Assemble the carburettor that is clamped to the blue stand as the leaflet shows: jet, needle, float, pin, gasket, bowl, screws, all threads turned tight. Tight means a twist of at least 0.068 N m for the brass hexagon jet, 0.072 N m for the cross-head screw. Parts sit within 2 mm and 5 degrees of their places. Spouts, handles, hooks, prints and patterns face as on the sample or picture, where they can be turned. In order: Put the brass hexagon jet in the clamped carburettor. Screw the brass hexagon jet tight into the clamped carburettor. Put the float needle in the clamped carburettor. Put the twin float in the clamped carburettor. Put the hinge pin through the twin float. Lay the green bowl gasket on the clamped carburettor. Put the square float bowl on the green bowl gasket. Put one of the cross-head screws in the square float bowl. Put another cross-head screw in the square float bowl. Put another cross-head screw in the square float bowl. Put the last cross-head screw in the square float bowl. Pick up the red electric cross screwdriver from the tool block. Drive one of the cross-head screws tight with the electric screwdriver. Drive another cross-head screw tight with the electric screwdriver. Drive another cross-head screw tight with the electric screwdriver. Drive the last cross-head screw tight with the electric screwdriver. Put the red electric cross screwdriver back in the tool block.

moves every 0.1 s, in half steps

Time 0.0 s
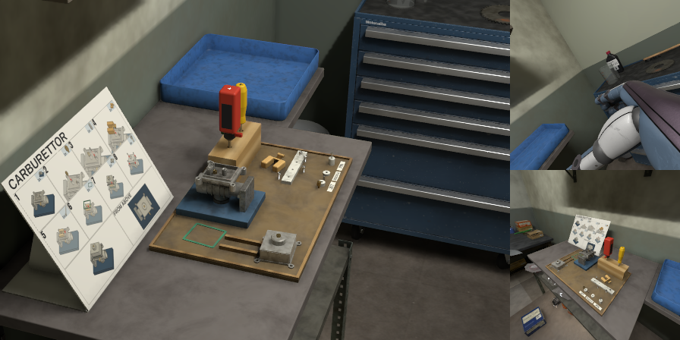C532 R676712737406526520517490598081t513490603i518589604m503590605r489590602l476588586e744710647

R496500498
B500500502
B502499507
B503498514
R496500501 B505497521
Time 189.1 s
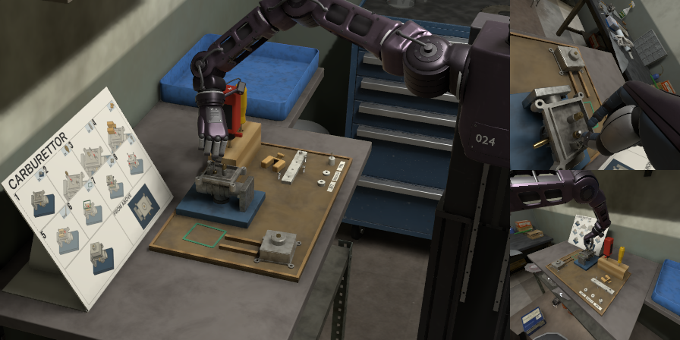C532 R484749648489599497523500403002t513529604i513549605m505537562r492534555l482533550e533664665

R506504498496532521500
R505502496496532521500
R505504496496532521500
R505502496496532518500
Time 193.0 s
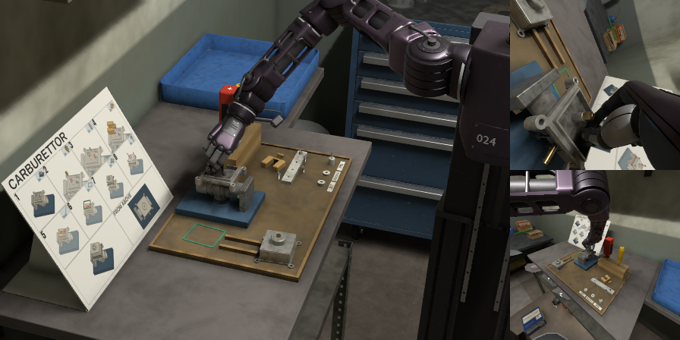C532 R484754647457590506471493405000t513533605i513546606m505537562r492534555l482533550e553670680

Rt500505498i501495498m500500497
Rr499500497
Rm500500498l500501498
hold
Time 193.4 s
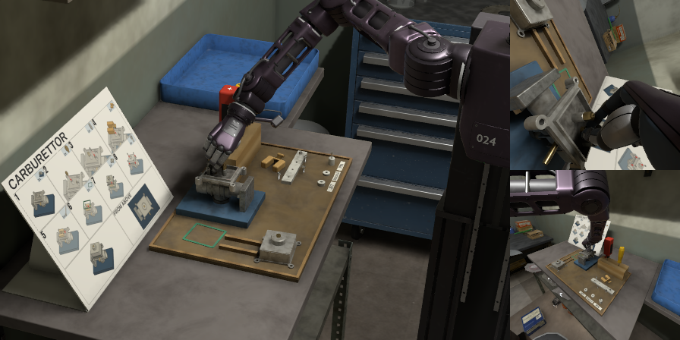C532 R484755647457590506471492405000t513533604i514546605m505537560r491534553l482533548e553670680

R498500497
hold
hold
R498500497
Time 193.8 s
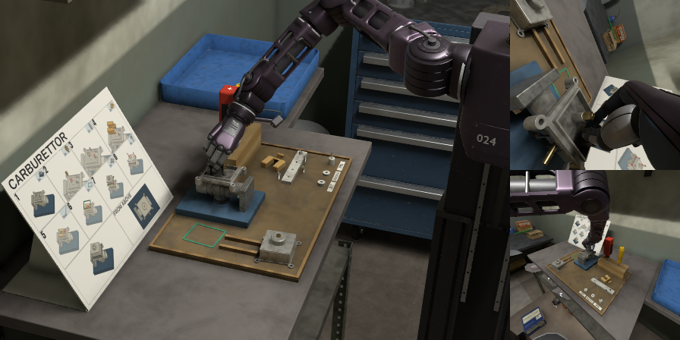C532 R484755647458590506471492405000t513533604i514546605m505537559r491534552l482534547e553670680

hold
hold
hold
R500500497
hold
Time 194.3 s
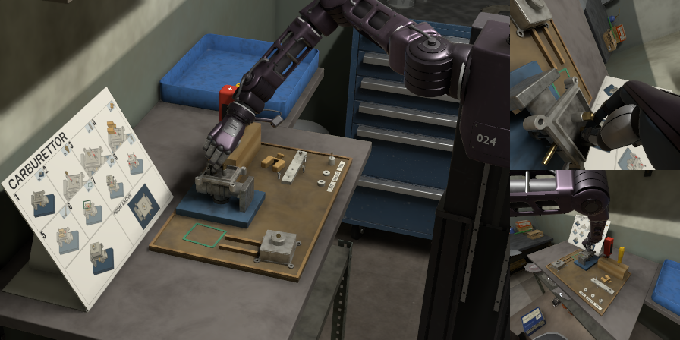C532 R484754647458590506471492405000t514533604i514545605m505537559r491534552l482534547e553670680

hold
R500498497t500504499i500497499m500500499
Rt500501500i500499500m500500499
Rt500499500i500501500m500500501
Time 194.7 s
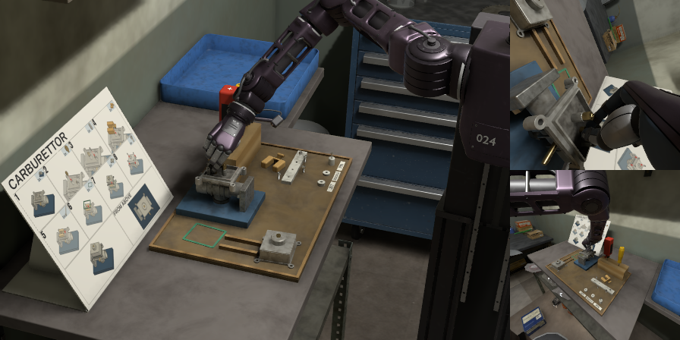C532 R484754647457590506471492405000t513533604i514546605m505537558r491534552l482534547e553670680

R500500497t500497500i500503500m500500501
hold
hold
hold
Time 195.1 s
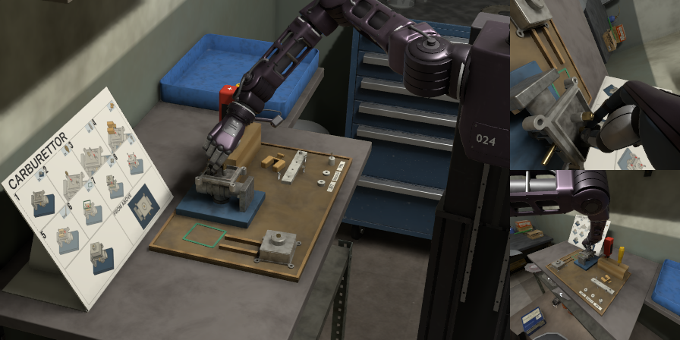C532 R484754647457590506471492405000t514531604i514548605m505537559r491534552l482534547e553670680

Rt500498500
Rt499497500
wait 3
R503494498
R506488498t499497501
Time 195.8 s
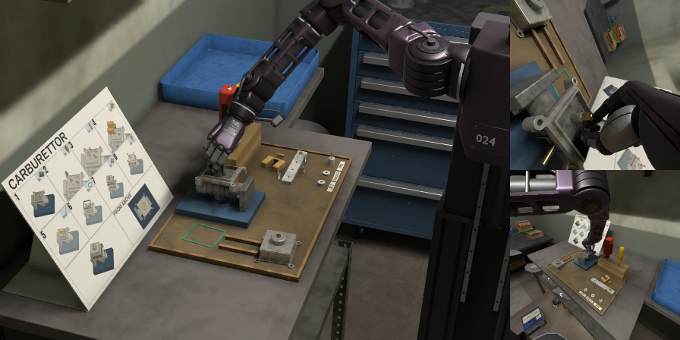C532 R484754647457590506471492405001t514529604i514549605m505537559r491534552l482534547e554670680

R508484497
R506484495t499500501
R504480495t500501500i500501500m500500501r500500502l500500501
R504480495m500500502l501499502
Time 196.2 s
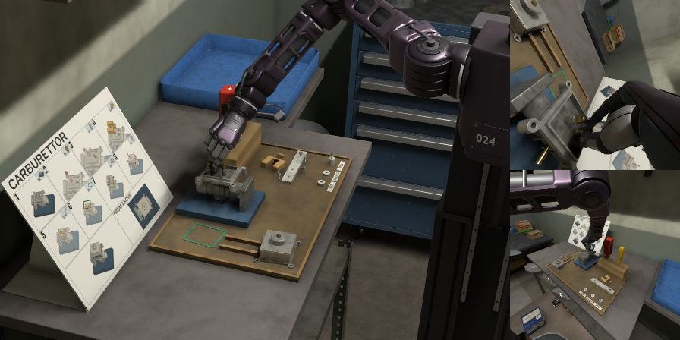C532 R485751647457590506471492405002t513528605i514549605m505537560r491534553l482534547e555667681

R502486496
Rm500500502r500500502l501499502
hold
Rl500500501
R502498496
hold
